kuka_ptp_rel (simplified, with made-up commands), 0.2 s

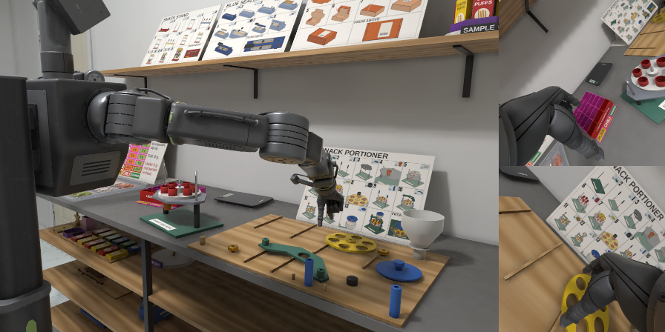R joints 77 66 -96 76 75 -36 22, 589 -450 81, -1 0 -100, 100 -5 -1, 53, tips 12 -6 105, 12 83 106, 5 36 62, -8 34 55, -18 33 50. L joints 120 76 -104 108 95 -66 10, 503 321 331, 0 0 -100, -92 39 0, 54, tips 13 6 104, 12 -85 105, 5 -36 62, -8 -34 55, -18 -32 50. Torso joints 753. Base. Camera -448 -795 420, 85 50 -16, 51 -86 1

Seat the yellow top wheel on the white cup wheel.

R: PTP_REL {A1 -3.86, A2 -3.91, A3 2.83, A4 -13.53, A5 12.68, A6 2.32, A7 -15.70}
L: GRIP(54.5)
